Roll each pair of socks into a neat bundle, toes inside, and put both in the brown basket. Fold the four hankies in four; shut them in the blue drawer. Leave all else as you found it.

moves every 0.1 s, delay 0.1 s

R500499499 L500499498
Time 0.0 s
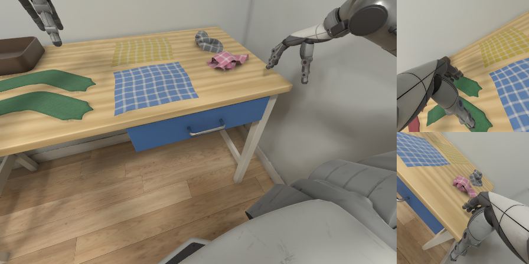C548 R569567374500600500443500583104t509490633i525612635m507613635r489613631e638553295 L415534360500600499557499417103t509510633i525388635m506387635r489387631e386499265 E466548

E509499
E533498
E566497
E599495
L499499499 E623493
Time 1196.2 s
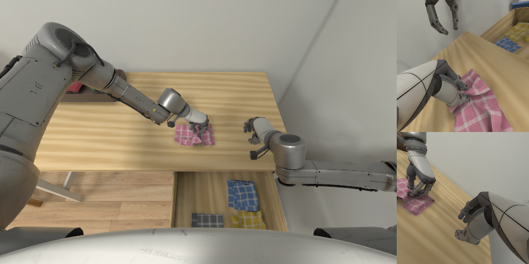C556 R551644343495596528485472595027t515529634i525572635m506572635r489572632e638587274 L499666361502600500400502502000t516462635i525448635m506446635r489449632e422552335 E500556

L499490499t502481494
L499490499t502481494
L499489498t502481494
L499489498500500499500t502481494
L498489499t502481494
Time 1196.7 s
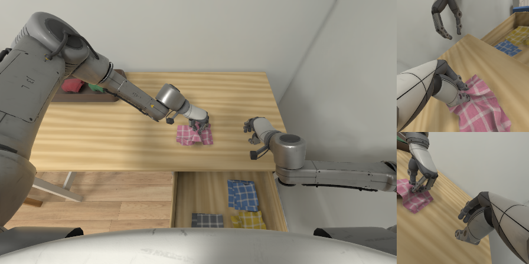C556 R551644343495596528485472595027t515529634i525572635m506572635r489572632e638587274 L499661361503600500400503502000t516462635i525448635m506446635r489449632e420548335 E500556

L498489499500500498500t502481494
L498490498t502481494
L498490497500500498500t502481494
L498489498t502481494
L498490497499500498500t502481494
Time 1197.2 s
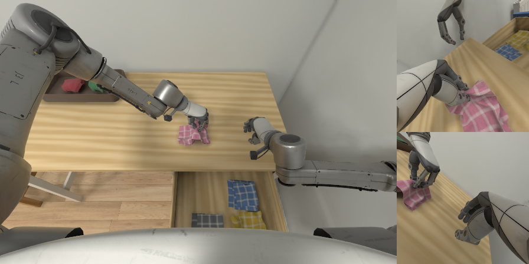C556 R550644343495596528485472595027t515529634i525572635m506572635r489572632e638587274 L499656361506600500400506502000t516462635i525448635m506446635r489449632e417544334 E500556

L498490497t502481494
L498490497500500498500t502481494
L498490497t502481494
L497490497500500499500t502481494
L497490497500500498500t502481494
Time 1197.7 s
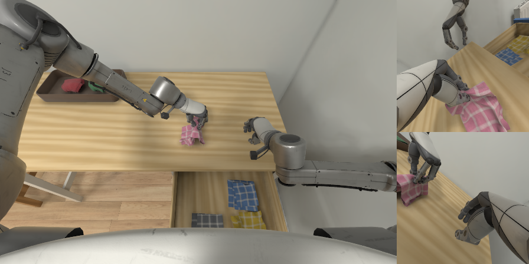C556 R551644343495596528485472595027t515529634i525572635m506572635r489572632e638587274 L498650360509600500400509502000t516462635i525448635m506446635r489449632e414541333 E500556

L498490496t502481494
L497490496500500498500t502481494
L497490496500500497500t502481494
L497490495500500497500t502481494
L497490495500500498500t502481494
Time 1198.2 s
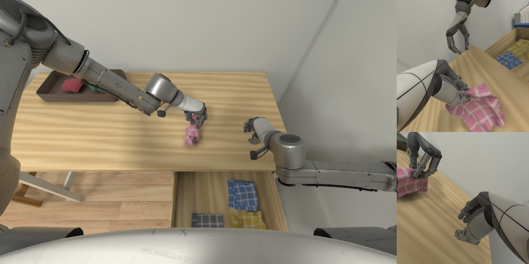C556 R551644343495596528485472595027t515529634i525572635m506572635r489572632e638587274 L497645358513599500401513501000t516462635i525448635m506446635r489449632e408540331 E500556

L496491495500500498500t502481494
L496491494500500497500t502481494
L497491494500499497500t502481494
L496491494500499498500t502481494
L496492494500500498500t502481494
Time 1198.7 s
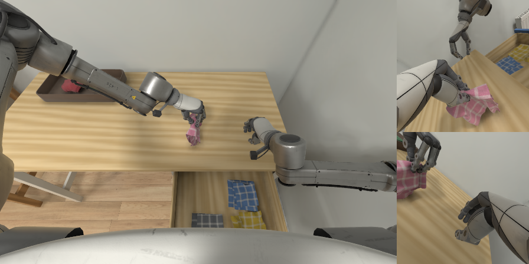C556 R551644343495596528485472595027t515529634i525572635m506572635r489572632e638587274 L496640356517599500401517501000t516462635i525447635m506446635r489449632e402539329 E500556

L496491494500500497500t502481494
L497493494t502481494
L497495495500500498500t502481494
L498496496t502481494
Lt502481494
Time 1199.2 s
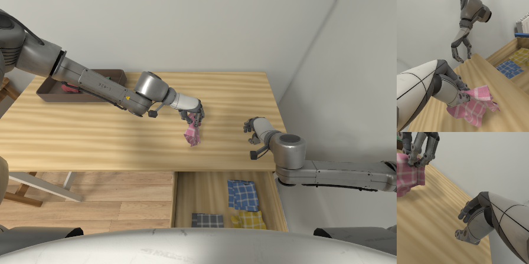C556 R551644343495596528485472595027t515529634i525572635m506572635r489572632e638587274 L495637354521598500402521500000t516462635i525447635m506446635r489449632e398539327 E500556

Lt502481494
Lt502481494
Lt502481494
Lt502481494
Lt502481494
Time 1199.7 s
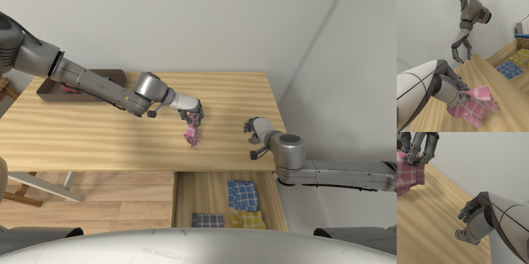C556 R551644343495596528485472595027t515529634i525572635m506572635r489572632e638587274 L495637353521598500402521501000t516462635i525447635m506446635r489449632e398539327 E500556

Lt502481494
Lt502481494
Lt502481494
Lt502481494
Lt502481494
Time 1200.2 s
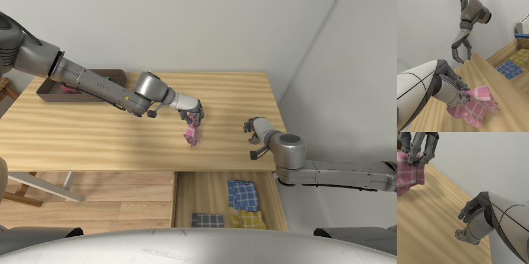C556 R551644343495596528485472595027t515529634i525572635m506572635r489572632e638587274 L495637353521598500402521501000t516462635i525447635m506446635r489449632e398539327 E500556

Lt502481494
L497499496t502481494
L494498493500500499500t502481494
L491498490500499498500t502481494
L489498488500499498500t502481494
L488498487500500498500t502481494
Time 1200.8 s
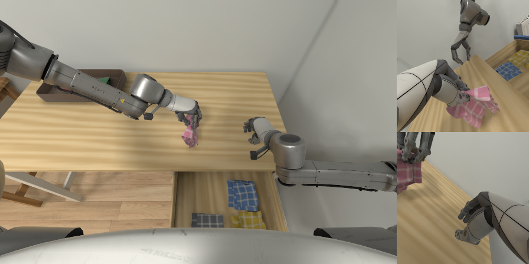C556 R551644343495596528485472595027t515529634i525572635m506572635r489572632e638587274 L492636350523597500403523500000t516462635i525447635m506446635r489449632e392540324 E500556

L488498487500500498500t502481494
L488499487499500497500t502481494
L489499488t502481494
L489499487500500498500t502481494
L489499487500500498500t502481494
